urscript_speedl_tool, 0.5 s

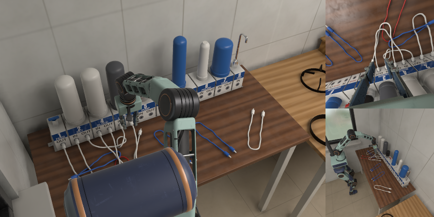R -152 1112 936, -5 99 15, -93 1 -37, 37. Base. Camera 1298, -1 74 68, 100 1 0

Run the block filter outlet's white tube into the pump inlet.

speedl(in_tool([-0.068, -0.086, 0.157, 0.20, -0.25, 0.89]), a=5)
rq_move(187)
set_base([0.000, 0.000, 0.000])
